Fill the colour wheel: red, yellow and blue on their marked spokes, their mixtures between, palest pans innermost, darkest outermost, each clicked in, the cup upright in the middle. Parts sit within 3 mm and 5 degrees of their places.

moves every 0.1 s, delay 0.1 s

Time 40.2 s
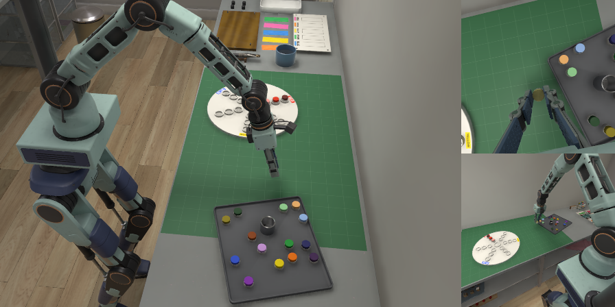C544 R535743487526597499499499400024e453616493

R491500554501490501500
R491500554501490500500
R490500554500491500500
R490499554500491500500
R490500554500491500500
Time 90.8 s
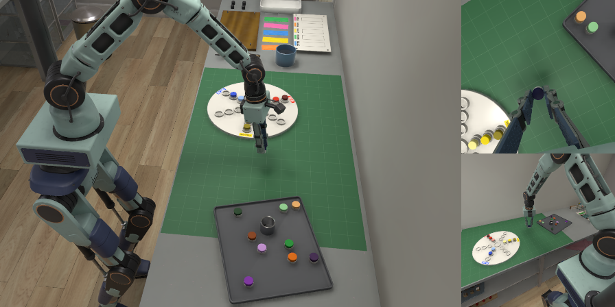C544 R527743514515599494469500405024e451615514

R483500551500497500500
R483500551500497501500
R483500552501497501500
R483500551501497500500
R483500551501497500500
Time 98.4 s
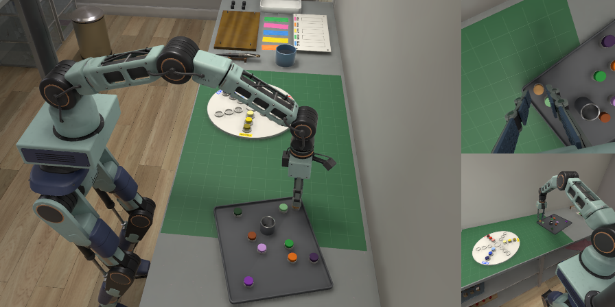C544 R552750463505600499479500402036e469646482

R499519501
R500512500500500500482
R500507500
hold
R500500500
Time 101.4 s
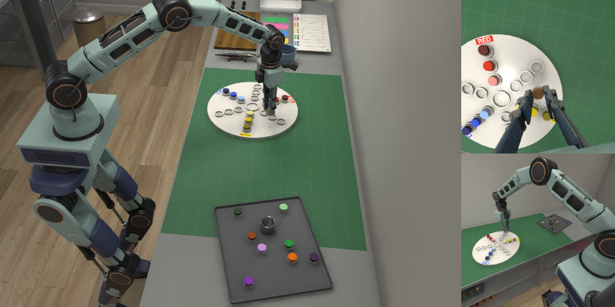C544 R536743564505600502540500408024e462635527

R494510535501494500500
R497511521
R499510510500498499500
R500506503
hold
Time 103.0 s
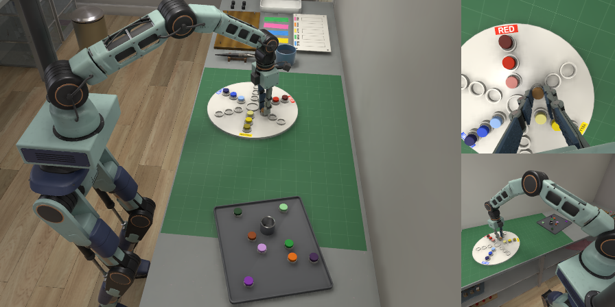C544 R534755577505600502547500412024e463645536

R500509500
R500512499
hold
hold
R500506500
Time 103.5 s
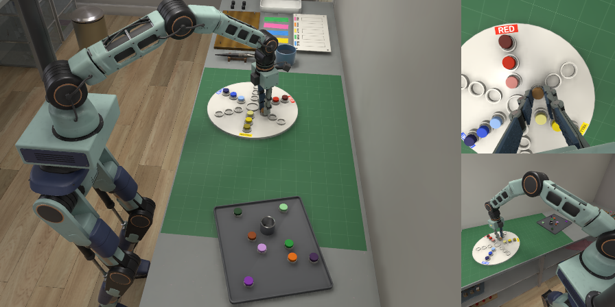C544 R534755577506600503547500412024e463646536

R500501500499500501511
R500500500
R499500500500500500500
hold
R500498500
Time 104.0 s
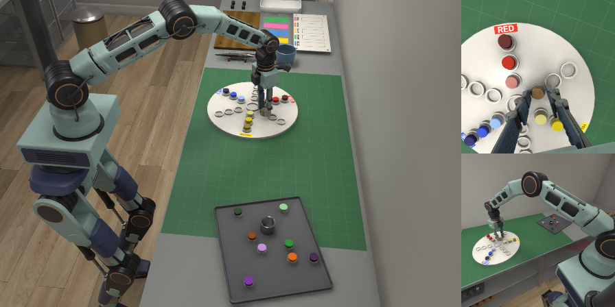C544 R534756577505600502547500412035e463646536

R501491499
R501482496500501500500
R501479483500504499500
R502481469500507499500
R503487456501510500500
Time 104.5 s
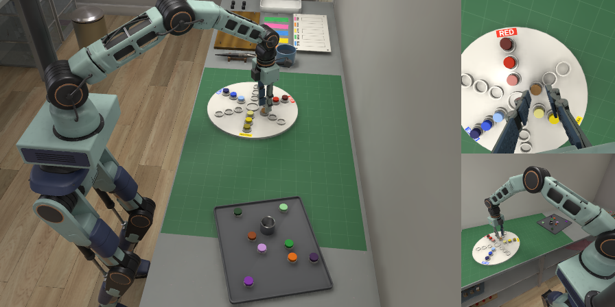C544 R534749574505600502545499411036e462640534

R503494449501512500500
R504499445500512500500
R504500446500512499500
R504500446500512499500
R504500446500512500500
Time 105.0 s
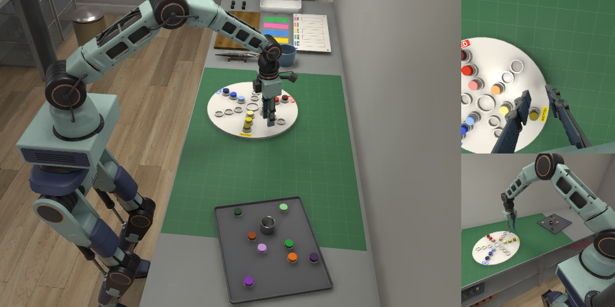C544 R536746547507600502525500403036e460629521

R504500447500512500500
R504500447499512499500
R504500446499512499500
R504500446500512499500
R504500446500512499500
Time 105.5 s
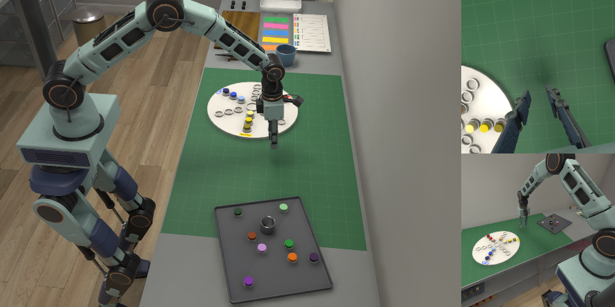C544 R538746517509600500502500400036e460626508

R504500447500512499500
R504500447500513499500
R504500446499513499500
R504500447499512499500
R503501448500511499500
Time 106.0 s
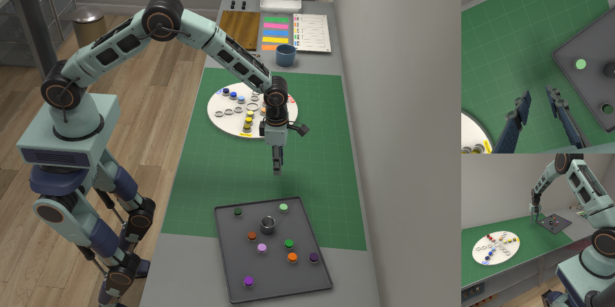C544 R540746487511599498478500402036e460626496

R503501446500512499500
R504500446499512499500
R504500448499512499500
R504500447499512499500
R504500445499512499500
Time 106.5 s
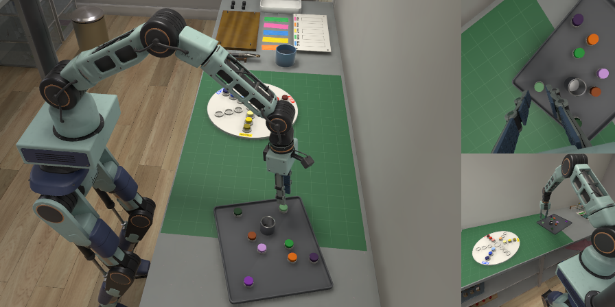C544 R541746461512599495459500409036e462630484

R504500447500512499500
R504501447499512499500
R504502446499512499500
R503505454499510499500
R502507463499508499500
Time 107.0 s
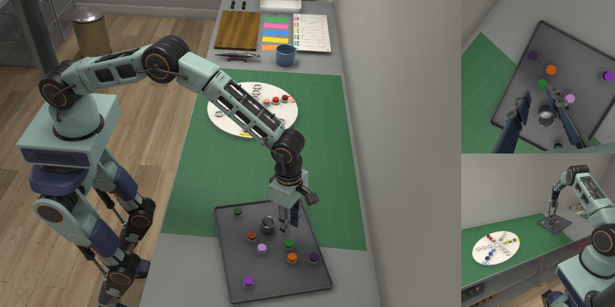C544 R543746428511599492437500422036e464641471

R502509477499506499500
R502509488
R501506496
R500502499
hold
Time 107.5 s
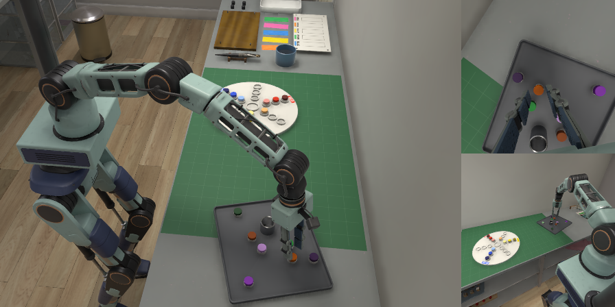C544 R544750417511599490431500428036e465650465

hold
R500509500
R501517500
R501518500
R500513501500501500482
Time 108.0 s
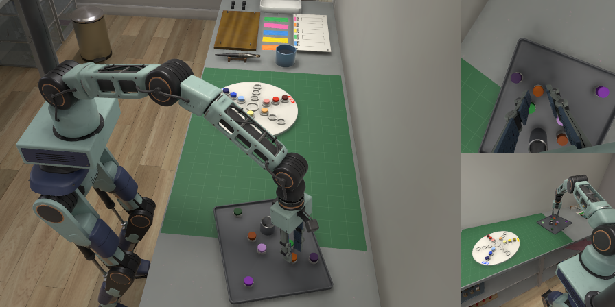C544 R544754417511599489431500428036e466652465

R500507500
R500503500500500500500
hold
hold
hold
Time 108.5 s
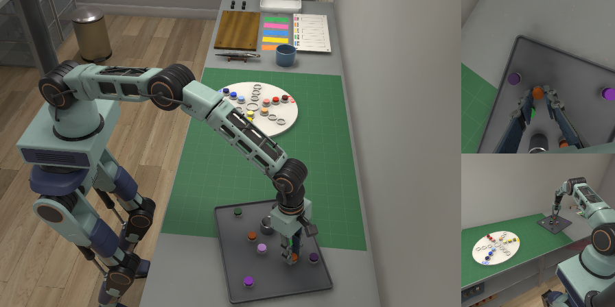C544 R544757417511599490430500428025e466654465

hold
R500491500500500500490
R500481501
R500471508500499500500
R499469518500498500500
R499475534500496500500
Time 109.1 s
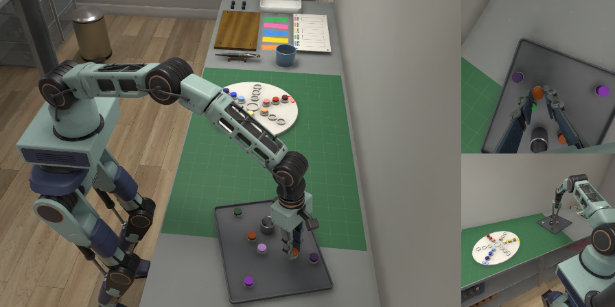C544 R544750418512599490431500428024e465649466

R499486547500494501500
R499494553500494501500
R498498554500494501500
R498499553500494500500
R499500553501494500500
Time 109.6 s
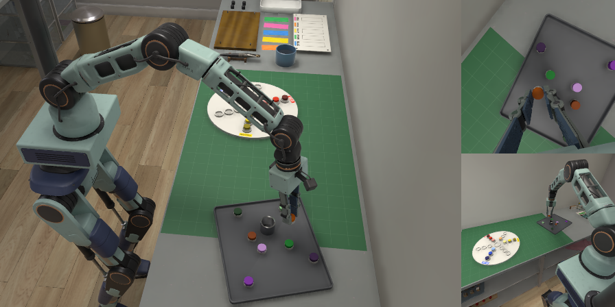C544 R543743442512599490438500421024e463634480

R499500554501493501500
R498500553500493501500
R498500553500494500500
R498500554501494500500
R499500554501494500500
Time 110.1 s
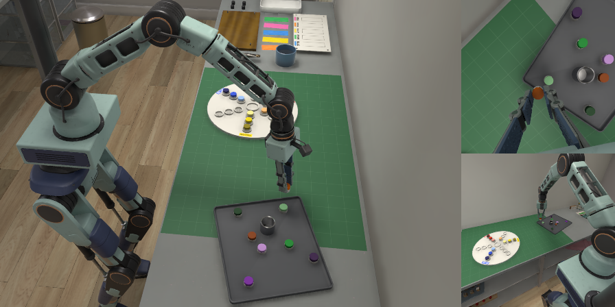C544 R543743472513599492448500414024e461627494

R499500553500494501500
R499500554500494501500
R498500553500494500500
R498500552501493500500
R499500553501493500500
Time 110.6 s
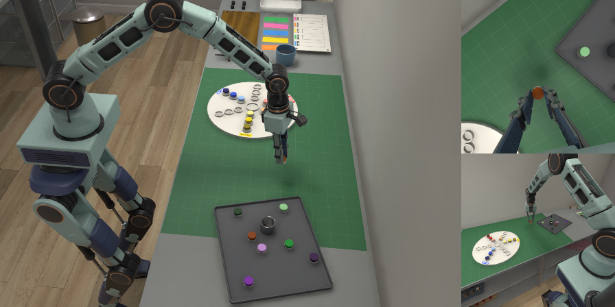C544 R542743501514599494458500409024e460625508

R499500553500494500500
R498500553500494500500
R498500553501494500500
R499500553501494500500
R499500553500494499500
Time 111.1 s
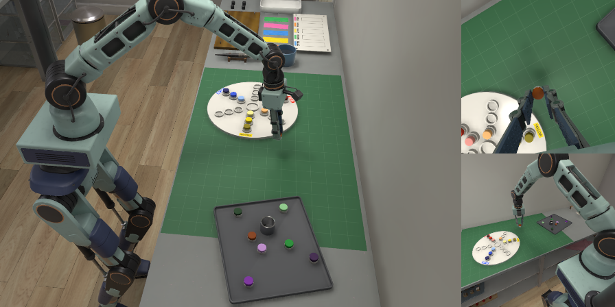C544 R542743531514599496470500405024e459627521

R499500553500493499500
R498501553500493500500
R499502553501494500500
R499507545501495500500
R499510536500496500500
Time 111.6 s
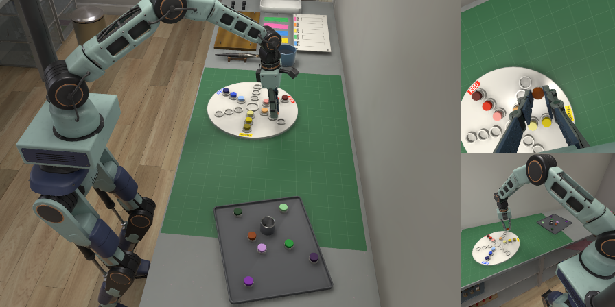C544 R541743560515599497481500402024e458633534

R499511521500497500500
R500510510
R500506503
hold
R500500500
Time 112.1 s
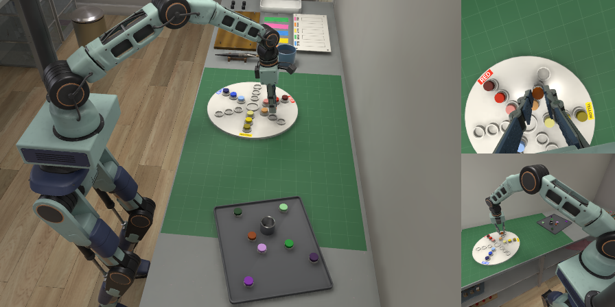C544 R541748571515599498486500401024e459640539

hold
R500501499
R501508499
R501514499
R500514500
R500509500
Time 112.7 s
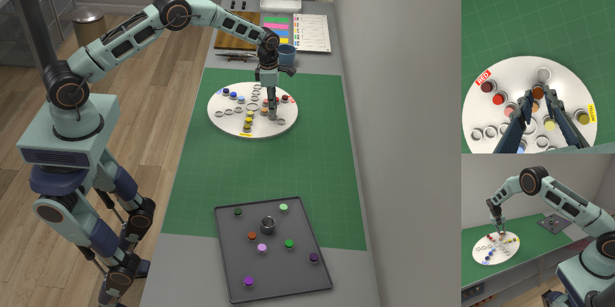C544 R541751571515599498486500401024e460642540

R500506500
R500507500
R500507500
R500507500
R500509500
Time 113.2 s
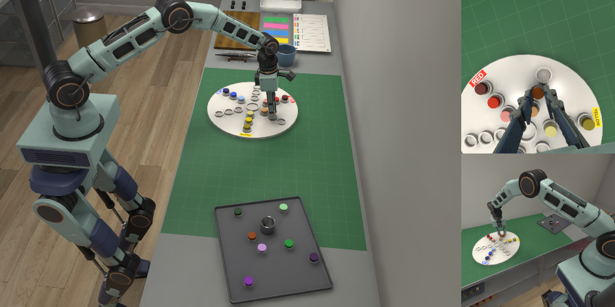C544 R541755571515599498486500401024e461644540

R500511500
R499512499
hold
hold
R500506500
R500501500500500501511
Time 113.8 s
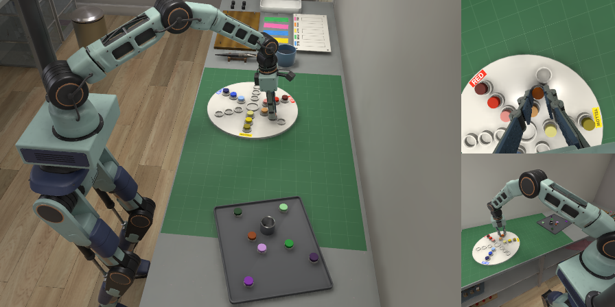C544 R541755571516599498486500401024e461644540

R500500500
hold
hold
R500500500500500500500
hold
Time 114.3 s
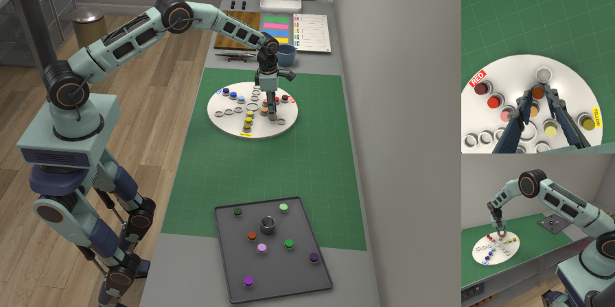C544 R541755571515599498486500401034e461644540

R500498500
R500491499
R499483496
R497479483
R495482468
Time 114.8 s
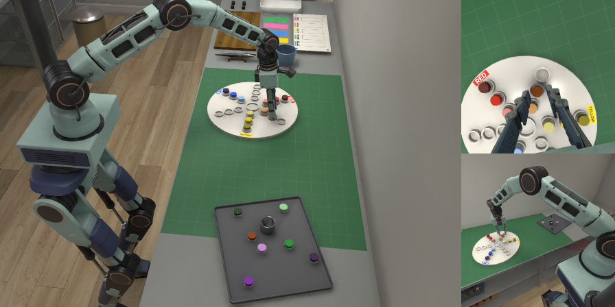C544 R541750569515599498486500401036e460641539

R493488455
R491494448500500501500
R490499447
R491500445
R491500446500500501500
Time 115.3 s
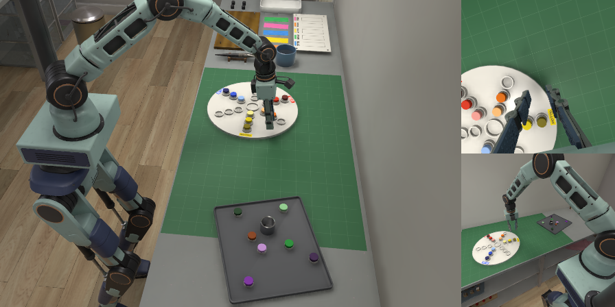C544 R536746543515599498486501401036e457627527

R491500446
R491500447
R491500446499500501500
R490500446
R491500447500500501500
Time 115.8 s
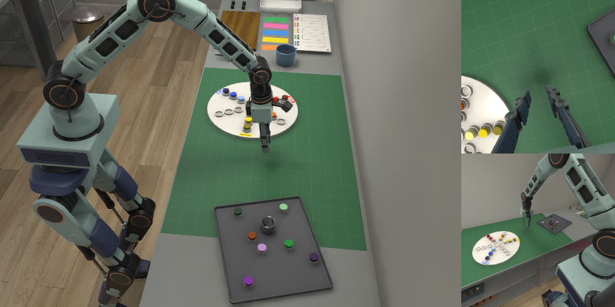C544 R531746513514599498486500401036e455620510

R491500446
R491500445
R491500447
R491500446499500501500
R492500447
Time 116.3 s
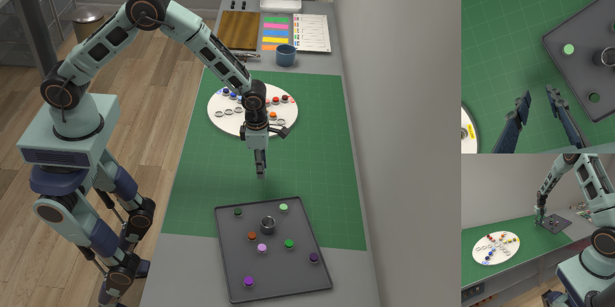C544 R526746484513599499486501401036e453617494

R491500446500500501500
R491500446
R491500445
R491501446
R491502448499500501500
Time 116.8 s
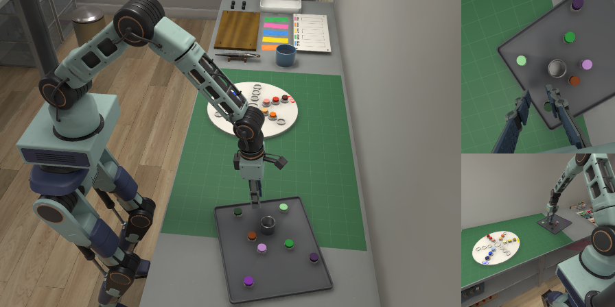C544 R520746454511599499486501401036e450618477

R492505455
R494507463
R497508477
R498509488
R500506496
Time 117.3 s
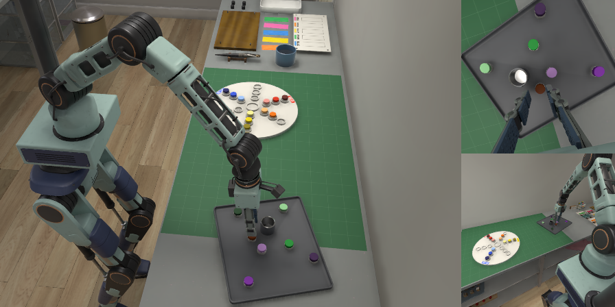C544 R517749434510599499487500401036e449623466

hold
hold
hold
R499509501
R498518501
R499518500
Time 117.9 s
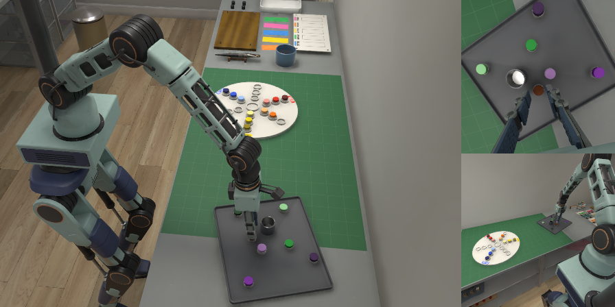C544 R517752434511599498486499401036e450624465

R500512500500500500482
R500507500
hold
hold
hold
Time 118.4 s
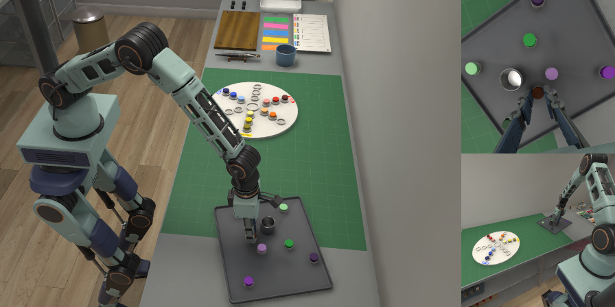C544 R516758434510599498486500401025e452628464

hold
hold
R500491500500500500490
R500480502
R502471509
R504470519
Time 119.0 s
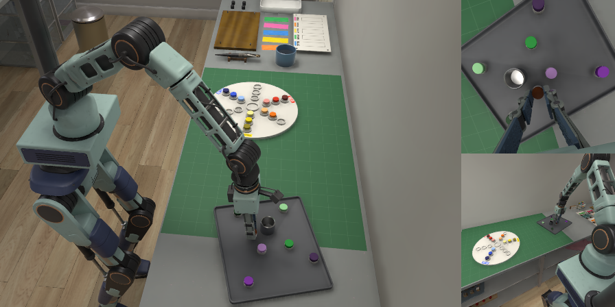C544 R516752434510599498486500401024e451625465

R508476534
R511487546
R513495553
R513499555
R513500553
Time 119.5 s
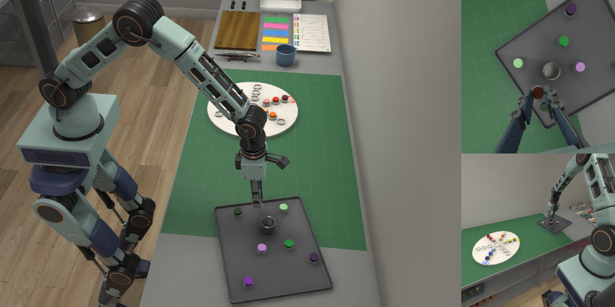C544 R522743457510599498486499401024e450618477

R513500553501500500500
R513500553
R512500553
R513500555
R513500554
